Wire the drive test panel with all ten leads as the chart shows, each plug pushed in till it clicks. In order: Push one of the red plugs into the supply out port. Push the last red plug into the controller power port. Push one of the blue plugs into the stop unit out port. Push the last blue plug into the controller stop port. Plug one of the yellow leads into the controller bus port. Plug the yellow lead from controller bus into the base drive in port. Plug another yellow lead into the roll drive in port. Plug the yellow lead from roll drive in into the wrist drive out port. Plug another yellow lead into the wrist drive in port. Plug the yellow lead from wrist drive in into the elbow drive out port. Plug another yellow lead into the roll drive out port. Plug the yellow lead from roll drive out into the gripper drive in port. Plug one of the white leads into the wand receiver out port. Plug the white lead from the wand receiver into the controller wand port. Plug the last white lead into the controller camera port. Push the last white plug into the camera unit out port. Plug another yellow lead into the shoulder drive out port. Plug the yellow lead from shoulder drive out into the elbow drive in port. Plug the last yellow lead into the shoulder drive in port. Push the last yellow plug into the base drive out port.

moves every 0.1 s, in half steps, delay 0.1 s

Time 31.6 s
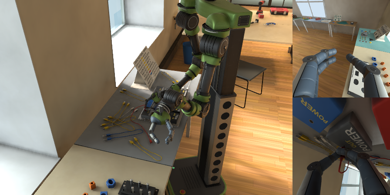C533 R497812690433573485550529419000t500490644i512497640m488514646e603725720 L516700470503535406400508500024t500521645i512480646m488480646e576731575

R501520502
R501520502501500497500
R501520502
R498514501
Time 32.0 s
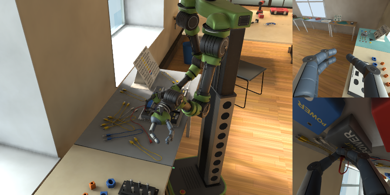C533 R498814690433572485550530419000t500490644i512497640m488514646e602726720 L516700470503535406400508500024t500521645i512480646m488480646e576731575

R498516501
Rt500524486m500476490
hold
hold
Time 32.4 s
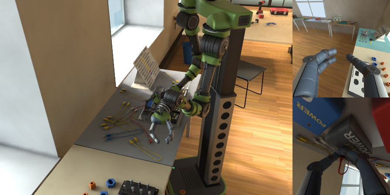C533 R497814690433572485550529419000t500490644i512497640m488514646e602726720 L517700470503535406400508500024t500521645i512480646m488480646e576731575

R500516500
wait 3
R498500501t500513494i500497499m500487496
R498498501t500500501i500499500m500499500
Rt500499500i500502500m500501500
Ri500501500
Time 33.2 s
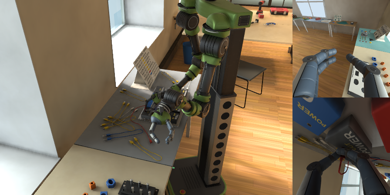C533 R498814690433573485550529419000t500490644i512497641m488515647e602726720 L516700470503535406400508500024t500521645i512480646m488480646e576731574

R501494502t500499499i500502500m500500499
R508488502t500498499i500503500m500502499
R519476505t500492500i500515503m500506499
R530466507t500490501i500517505m500507500
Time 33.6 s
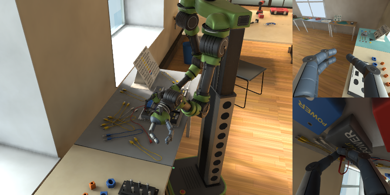C533 R497813690434573485550529419003t500487644i512499641m488517646e603726720 L516700470503535406400508500024t500521645i512480646m488480646e576731574

R536450509t500493502i500516505m500503501
R537434508i500510503m500499500
R532414506t500500501i500506502m500498500
R525398506
